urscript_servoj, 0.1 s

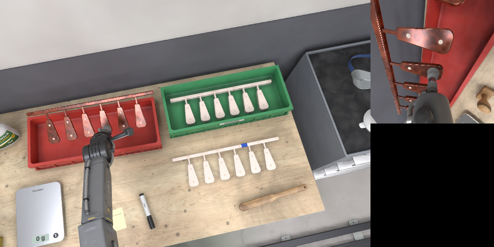R joints -27 37 -16 83 7 21 -107, 714 157 164, 65 6 -76, -66 -46 -60, 0. Torso joints 515. Base. Camera 372 -93 1170, 32 -3 -95, -9 -100 0
servoj([-0.4650, 0.6392, -0.2867, 1.4562, 0.1189, 0.3635, -1.8711])
rq_move(255)
set_torso([0.515])
set_base([0.000, 0.000, 0.0000])

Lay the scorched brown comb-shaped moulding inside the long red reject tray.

servoj([-0.5170, 0.7017, -0.3015, 1.4137, 0.1150, 0.4300, -1.8029])
